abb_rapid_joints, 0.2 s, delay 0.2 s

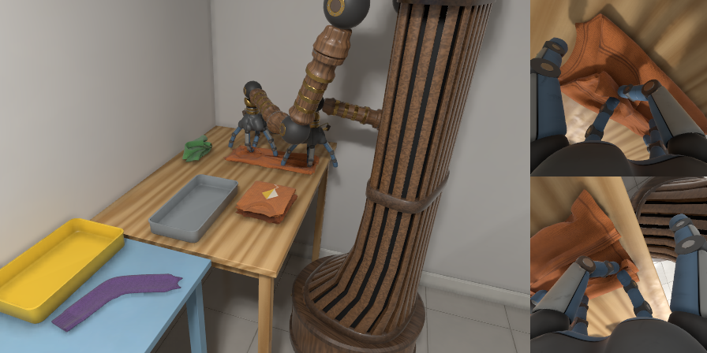R joints -17 -18 -17 119 -5 -102 -95, 334 -37 830, 0 0 -100, -61 79 0, 1, tips 0 -12 175, 116 0 177, 0 9 173, -116 0 177. L joints 0 17 -28 86 8 -101 135, 612 29 841, 0 0 -100, 28 -96 0, 1, tips 0 11 174, 116 0 177, -1 -9 173, -116 0 177. Torso joints 529. Base. Camera -482 1291 1580, 55 -69 -47, -77 -63 2
T_ROB_R: MoveAbsJ [-17.3,-17.7,-16.7,119.0,-5.5,-101.8,-95.4], vmax, fine, tool0;
T_ROB_R: g_MoveTo 1.0;
T_ROB_R: Set_thumb [0.0,-11.8,174.6];
T_ROB_R: Set_index [116.0,0.0,177.1];
T_ROB_R: Set_middle [0.1,8.8,173.2];
T_ROB_R: Set_ring [-115.9,0.1,177.1];
T_ROB_L: MoveAbsJ [-0.2,16.7,-27.9,85.9,7.8,-100.6,135.0], vmax, fine, tool0;
T_ROB_L: g_MoveTo 1.3;
T_ROB_L: Set_thumb [0.0,11.5,174.4];
T_ROB_L: Set_index [116.0,-0.1,176.6];
T_ROB_L: Set_middle [-0.6,-9.4,173.3];
T_ROB_L: Set_ring [-116.1,0.1,177.1];
Set_torso [528.8];
Set_base [0.0,0.0,0.0];

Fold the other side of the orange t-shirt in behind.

T_ROB_R: MoveAbsJ [-17.3,-17.7,-16.7,118.8,-5.5,-101.6,-95.3], vmax, fine, tool0;
T_ROB_R: g_MoveTo 0.0;
T_ROB_R: Set_thumb [0.0,-7.7,172.3];
T_ROB_R: Set_index [115.9,0.0,177.2];
T_ROB_R: Set_middle [0.0,1.9,169.1];
T_ROB_R: Set_ring [-116.0,0.1,177.0];
T_ROB_L: MoveAbsJ [0.0,16.4,-27.8,85.9,7.6,-100.3,134.7], vmax, fine, tool0;
T_ROB_L: g_MoveTo 0.0;
T_ROB_L: Set_thumb [0.0,8.4,172.6];
T_ROB_L: Set_index [116.6,-0.1,176.2];
T_ROB_L: Set_middle [-0.1,-3.4,169.7];
T_ROB_L: Set_ring [-115.7,0.0,177.3];
Set_base [-0.1,0.0,0.0];
